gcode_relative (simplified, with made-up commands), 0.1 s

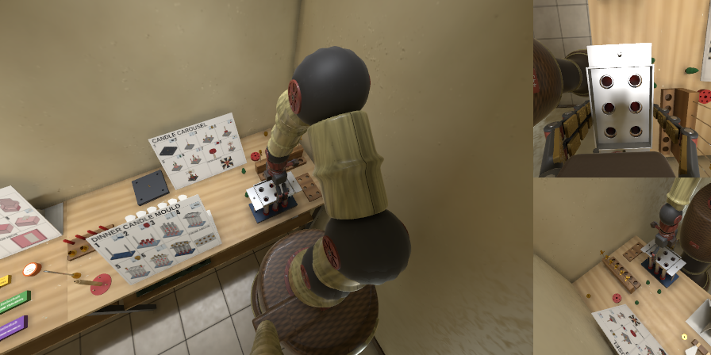R 416 -59 995, 1 0 -100, 100 0 1, 109. Base. Camera 37 162 1853, 45 -22 -87, -43 -90 0

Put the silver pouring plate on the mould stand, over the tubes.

G91 G1 X0.1 Y-0.1 Z-1.1 A0.0 B0.0 C0.0 S94.9
